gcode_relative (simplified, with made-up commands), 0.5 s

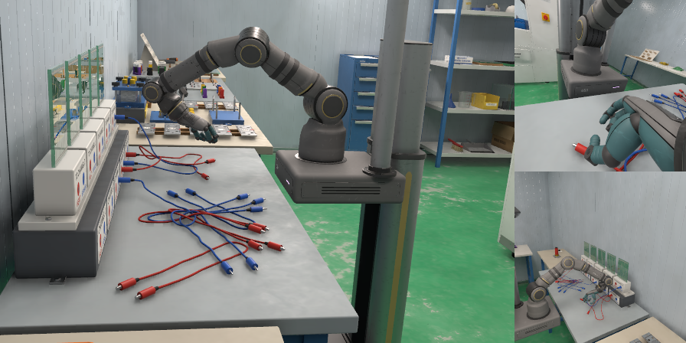R 378 -97 67, -41 -36 -84, -67 74 0, 13, tips 14 22 90, 14 57 92, 5 37 62. Base. Camera 502 1585 439, -16 -95 -26, -99 15 5

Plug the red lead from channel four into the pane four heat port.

G91 G1 X-2.3 Y-8.7 Z-51.5 A0.0 B0.0 C0.8 S12.7
